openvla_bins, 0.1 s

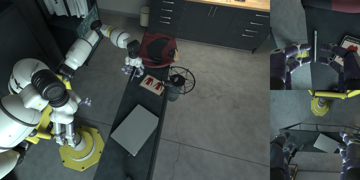R -308 167 848, -1 55 83, 17 -82 54, 202, tips 29 -117 235, 29 116 235, -29 116 235, -29 -116 235. L -15 -162 1564, -1 55 84, 95 26 -16, 28, tips 29 27 210, 29 -26 210, -29 -27 210, -29 26 210. Camera 1247, 1 -55 -83

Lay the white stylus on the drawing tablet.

128 128 128 128 128 128 255 128 128 128 128 128 128 128 128 128 128 128 128 128 132 134 128 128 128 35 128 128 128 128 128 128 128 128 128 128 128 128
